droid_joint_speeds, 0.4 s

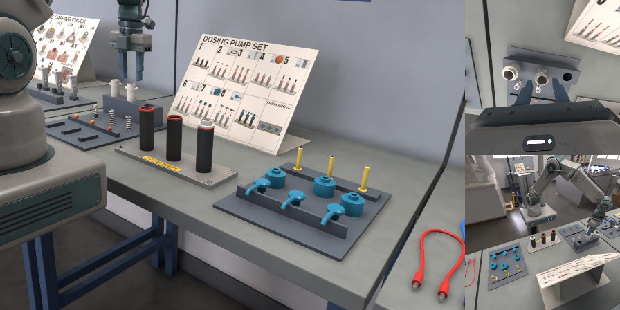R joints -15 40 19 87 -14 56 24, 568 265 134, 0 0 -100, 25 -97 0, 40. Torso joints 562. Base. Camera -199 -610 339, 78 51 -36, 57 -82 8

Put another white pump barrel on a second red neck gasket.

[0.02, 0.06, 0.04, 0.05, -0.09, -0.10, 0.07, 0.63, 0.003, 0.000, 0.000, 0.000]
